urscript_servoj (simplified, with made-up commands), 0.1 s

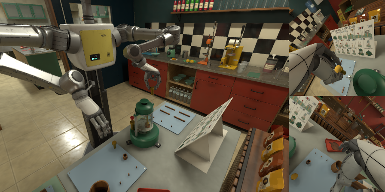R joints 83 81 -127 139 8 -55 114, 494 -290 273, 0 0 -100, 100 1 0, 104, tips 7 -25 126, 25 127 126, 6 126 126, -12 128 123. L joints 85 38 -87 132 67 -112 157, 523 75 353, 0 0 -100, -68 -74 0, 19, tips 15 -31 134, 26 -67 135, 6 -67 135, -11 -46 60. Torso joints 888. Base. Camera 980 -506 700, -59 65 -48, 74 67 0
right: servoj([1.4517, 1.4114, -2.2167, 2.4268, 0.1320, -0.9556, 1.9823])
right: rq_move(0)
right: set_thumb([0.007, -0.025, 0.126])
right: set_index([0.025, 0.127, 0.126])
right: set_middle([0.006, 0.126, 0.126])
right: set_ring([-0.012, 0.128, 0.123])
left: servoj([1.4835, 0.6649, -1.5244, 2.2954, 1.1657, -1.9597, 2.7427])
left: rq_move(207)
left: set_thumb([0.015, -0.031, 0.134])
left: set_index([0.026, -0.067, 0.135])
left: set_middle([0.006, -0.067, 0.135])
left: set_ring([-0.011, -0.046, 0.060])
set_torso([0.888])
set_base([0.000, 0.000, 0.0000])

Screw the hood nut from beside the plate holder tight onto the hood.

right: set_thumb([0.007, -0.024, 0.126])
right: set_index([0.026, 0.127, 0.126])
right: set_middle([0.006, 0.127, 0.126])
right: set_ring([-0.012, 0.128, 0.122])
left: servoj([1.5104, 0.6547, -1.5923, 2.2850, 1.1573, -1.9078, 2.7747])
left: rq_move(244)
left: set_thumb([0.016, -0.048, 0.129])
left: set_index([0.024, -0.060, 0.133])
left: set_middle([0.006, -0.057, 0.132])
set_base([0.000, 0.000, -0.0003])
